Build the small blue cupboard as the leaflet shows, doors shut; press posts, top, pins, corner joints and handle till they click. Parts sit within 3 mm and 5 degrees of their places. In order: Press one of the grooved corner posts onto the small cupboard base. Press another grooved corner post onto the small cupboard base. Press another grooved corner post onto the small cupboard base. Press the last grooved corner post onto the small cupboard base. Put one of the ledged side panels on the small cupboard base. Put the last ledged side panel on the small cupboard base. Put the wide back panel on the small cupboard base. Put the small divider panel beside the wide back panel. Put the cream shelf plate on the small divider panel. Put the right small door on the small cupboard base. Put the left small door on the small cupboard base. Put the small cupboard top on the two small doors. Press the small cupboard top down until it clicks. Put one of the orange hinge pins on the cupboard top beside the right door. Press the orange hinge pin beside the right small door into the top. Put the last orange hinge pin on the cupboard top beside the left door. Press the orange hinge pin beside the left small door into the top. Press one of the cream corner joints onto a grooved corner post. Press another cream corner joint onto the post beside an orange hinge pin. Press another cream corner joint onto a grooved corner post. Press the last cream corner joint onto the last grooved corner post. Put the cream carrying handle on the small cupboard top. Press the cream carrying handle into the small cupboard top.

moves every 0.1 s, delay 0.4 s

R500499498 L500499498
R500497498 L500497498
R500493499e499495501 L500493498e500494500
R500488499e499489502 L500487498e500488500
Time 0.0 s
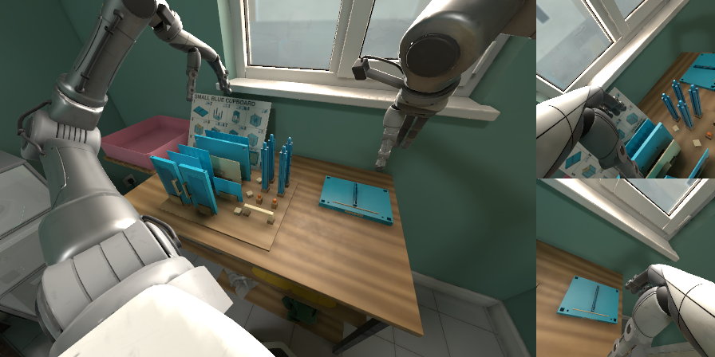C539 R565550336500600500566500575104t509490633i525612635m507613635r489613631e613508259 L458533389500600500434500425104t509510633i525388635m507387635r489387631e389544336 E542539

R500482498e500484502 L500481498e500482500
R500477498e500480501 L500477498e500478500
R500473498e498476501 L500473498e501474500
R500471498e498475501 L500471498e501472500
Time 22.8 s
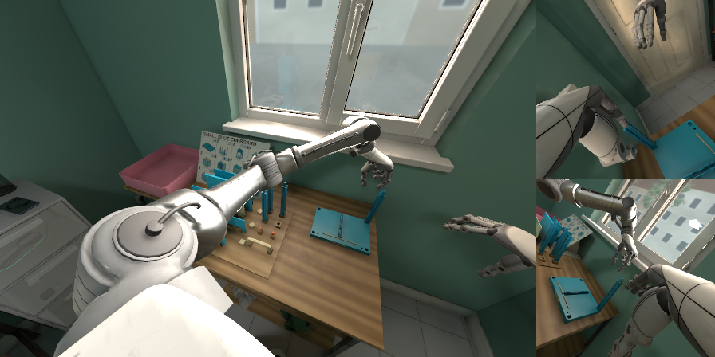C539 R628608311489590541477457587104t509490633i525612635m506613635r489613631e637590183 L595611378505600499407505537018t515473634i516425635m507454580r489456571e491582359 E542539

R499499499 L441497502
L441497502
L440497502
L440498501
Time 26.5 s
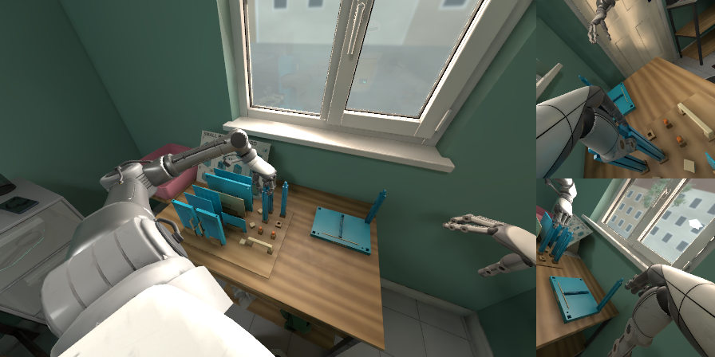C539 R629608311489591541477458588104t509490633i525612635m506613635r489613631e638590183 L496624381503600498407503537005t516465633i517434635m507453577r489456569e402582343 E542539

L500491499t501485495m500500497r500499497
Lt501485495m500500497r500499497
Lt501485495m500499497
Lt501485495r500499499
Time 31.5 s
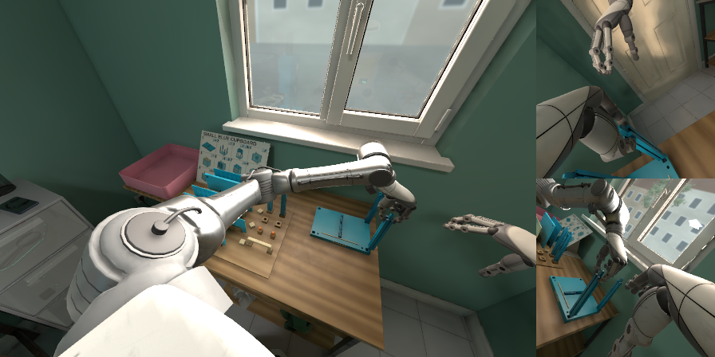C539 R629608311489591541477458588104t509490633i525612635m506613635r489613631e637590183 L600619343504600498407504537006t516464634i517434635m507451567r488453560e491593354 E542539

Lt500485495
L498500500t500485495
L497501500t500485495
L496502501t500485495
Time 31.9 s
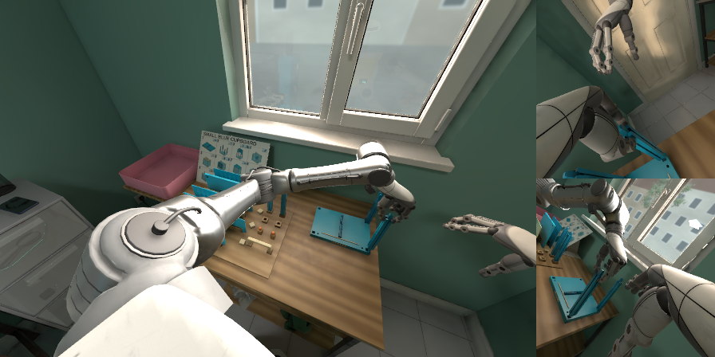C539 R629608311489591541477458588104t509490633i525612635m506613635r489613631e637590183 L599619343504600498407504537006t516464634i517434635m507451567r488453560e491593354 E542539

L496502501500499500500t500485495
L497502501t500485495
L498503500t500485495
L498504500t500485495
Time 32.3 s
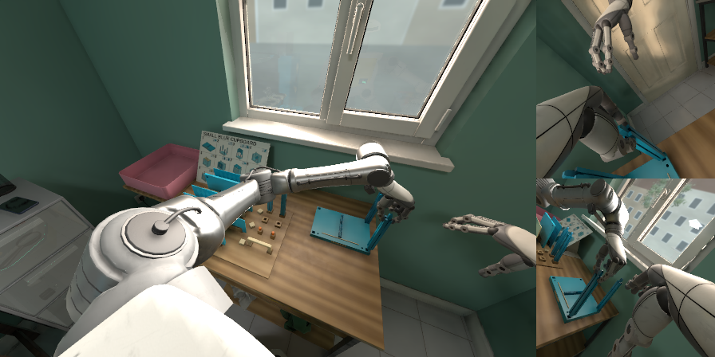C539 R629608311489591541477458587104t509490633i525612635m506613635r489613631e637590183 L599619343504600498407504537006t516464634i517434635m507451567r488453560e490594354 E542539

L498505499t500485495
L498504499t500485495
Lt500485495
L499499500t500485495
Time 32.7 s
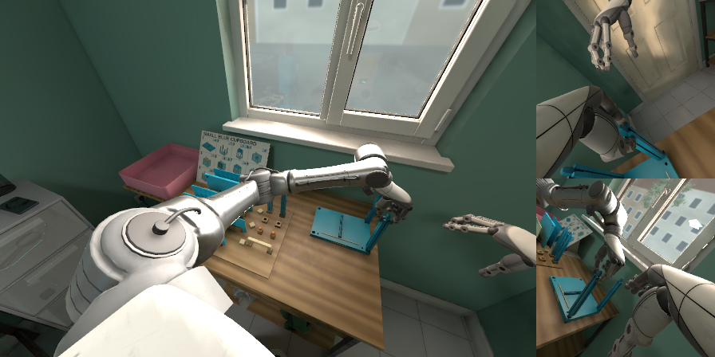C539 R629608311489591541477458588104t509490633i525612635m506613635r489613631e637590183 L598621344503600498407504536006t516464634i517434635m507451567r488453560e490594354 E542539

Lt500485495
Lt500485495
Lt500485495
L499500500t501482494i503517494
L500502499t501481493i503518493
L501505499501500501500t501481493
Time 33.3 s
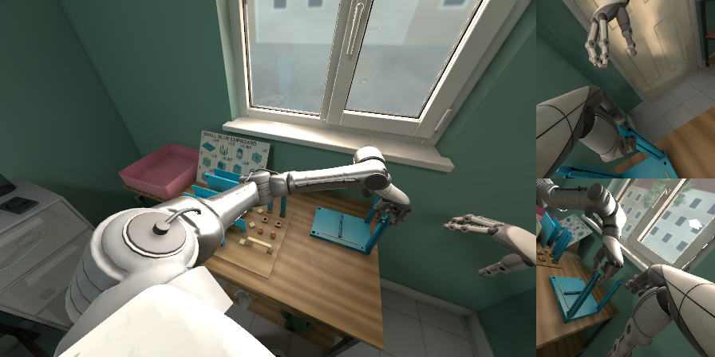C539 R629608311489591541477458588104t509490633i525612635m506613635r489613631e637590183 L598622344503600498407504536006t516464634i517434635m507451567r488453560e489595354 E542539

L500508499t501481493
L499509500t501481493
L498511500t500482494
L498511500t500482494
L498508501t501482494i503519494
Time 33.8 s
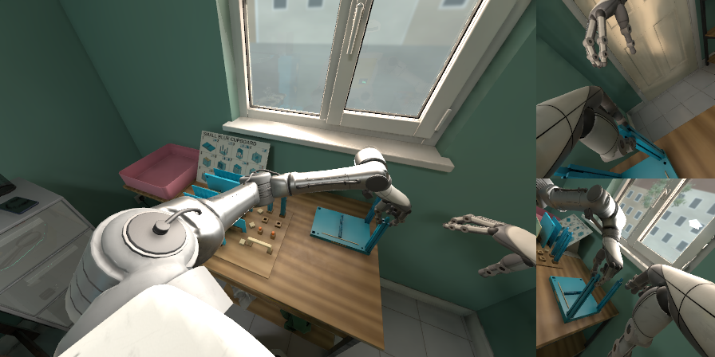C539 R629608311489591541477458588104t509490633i525612635m506613635r489613631e637590183 L599624343503600499407503537005t516464633i517434635m507451567r488453560e490596354 E542539

L499504501t501482494
L499501501t501482494
L499499500t501482494
Lt501481494
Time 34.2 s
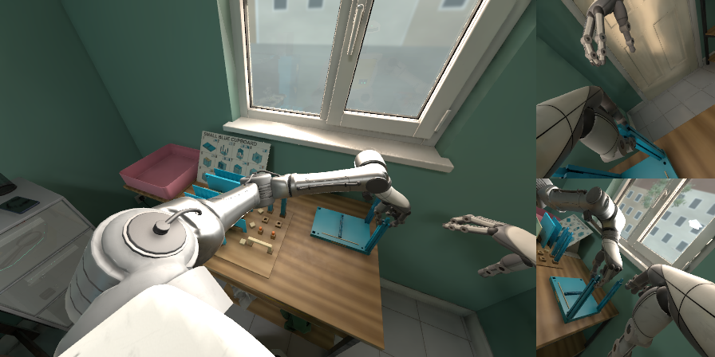C539 R629608311489590541477457587104t509490633i525612635m506613635r489613631e638590184 L600625344503600500407503536005t516464633i517434634m507451567r488453560e491596354 E542539

Lt501481494
L498500501t502481493
Lt502481493
Lt501487496i502512496
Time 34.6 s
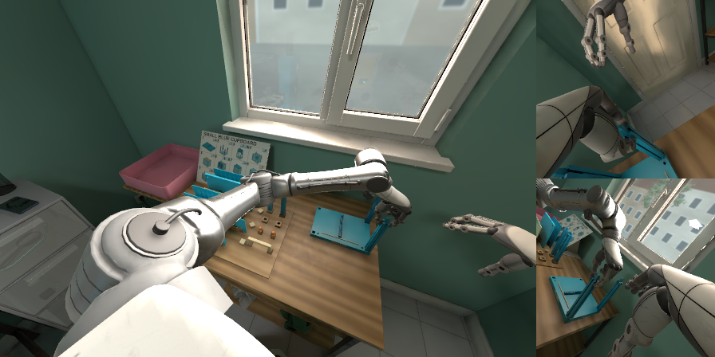C539 R629608311489591541477458588104t509490633i525612635m506613635r489613631e637590183 L599624343502600499407503537005t516464633i517434635m507451567r488453560e490596354 E542539

L498499501t500497499i500503499
Lt500501500i500499500
L499499500
L499499500t500501500
Lt500501500i500500499
Lt500504500i500497500
Lt499507500i500493500m500501505r500502504
Lm500500505r500501505
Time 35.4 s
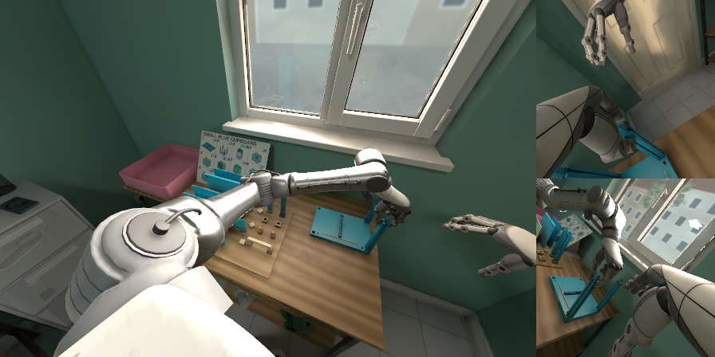C539 R629608311489591541477458587104t509490633i525612635m506613635r489613631e637590183 L599624343502600499407503536008t516466634i517432635m507451567r488453560e490596354 E542539

Lm500500506r501501506
L498494500m500500506r501501506
L498487500m499501506
L495476502m499501504r500502504
L488467505m500501503r500501502
